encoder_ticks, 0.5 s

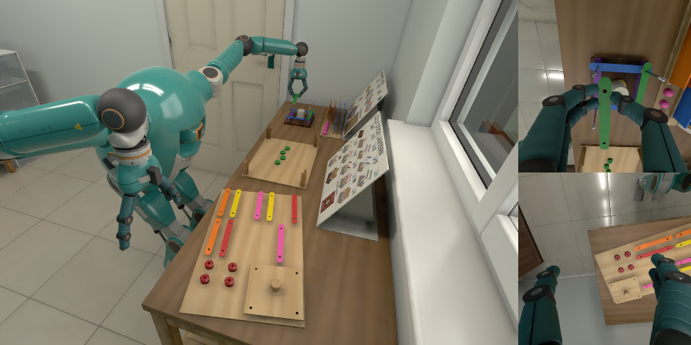R joints 116 122 -67 111 113 -104 -70, 365 -471 251, 0 0 -100, 0 100 0, 126, tips 0 -75 146, 12 74 147, -12 74 147. L joints 101 119 -89 67 -66 83 -25, 355 714 140, 1 0 -100, 100 8 1, 13, tips 0 16 145, 12 -15 146, -12 -14 146. Torso joints 345. Base. Camera 726 -784 666, -30 77 -57, 93 38 3
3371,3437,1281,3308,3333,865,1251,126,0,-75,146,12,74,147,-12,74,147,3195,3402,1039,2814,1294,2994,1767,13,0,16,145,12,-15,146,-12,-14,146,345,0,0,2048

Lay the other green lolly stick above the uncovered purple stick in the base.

3371,3437,1281,3308,3333,865,1251,126,0,-75,146,12,74,147,-12,74,147,3186,3417,1023,2803,1310,2985,1701,0,0,9,142,12,-9,144,-12,-8,144,345,0,0,2048
